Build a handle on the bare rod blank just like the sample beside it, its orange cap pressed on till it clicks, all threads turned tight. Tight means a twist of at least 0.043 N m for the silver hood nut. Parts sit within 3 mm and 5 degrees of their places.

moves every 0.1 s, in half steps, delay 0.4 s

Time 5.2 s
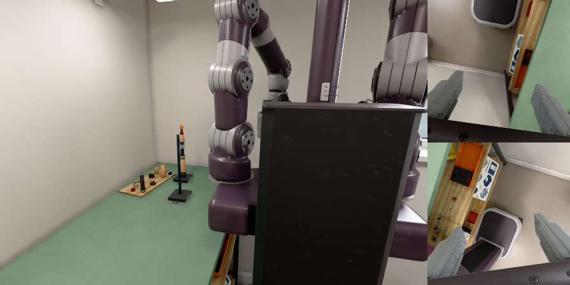C515 R619559435470590531593520532094e605460377 L556549447500600500402500521094e516459401

E512500
E538501
E571501
E604502
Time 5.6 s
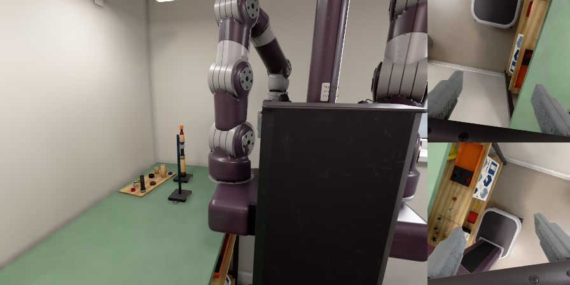C515 R620559435470590531593520532094e605460377 L556549447500600500402500521094e516459401

E629502
E642502
E642502
E627502
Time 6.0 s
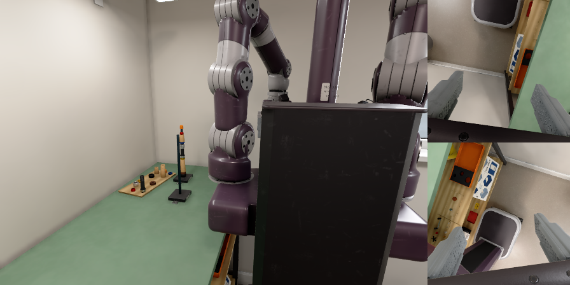C515 R619559435470590531593520532094e605460377 L556549447500600500402500521094e516459401

E600501
E564501
hold
hold
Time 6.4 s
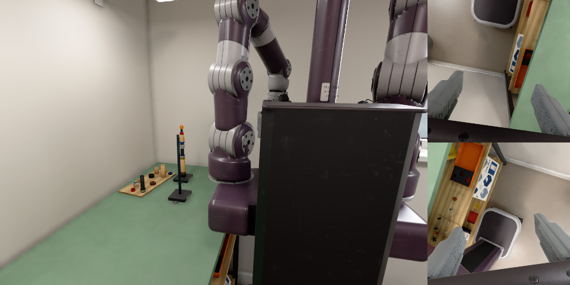C515 R619559435470590531593520532094e605460377 L556549447500600500402500521094e516459401

hold
hold
hold
hold
